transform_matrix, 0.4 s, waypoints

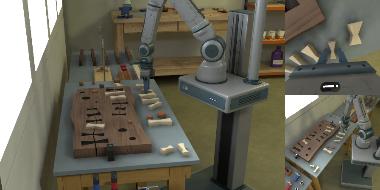R 260 -284 26, -1 1 -100, -75 -67 0, 33. Base. Camera 1357 1238 723, -54 -76 -36, -82 58 0
matrix: 0.666 -0.746 -0.008 0.260 -0.745 -0.666 0.012 -0.284 -0.014 -0.002 -1.000 0.026; gripper: 0.033
base: 0.000 0.000 0.000

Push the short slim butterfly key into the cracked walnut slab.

matrix: 0.660 -0.751 -0.005 0.260 -0.751 -0.660 -0.001 -0.285 -0.003 0.004 -1.000 0.027; gripper: 0.000
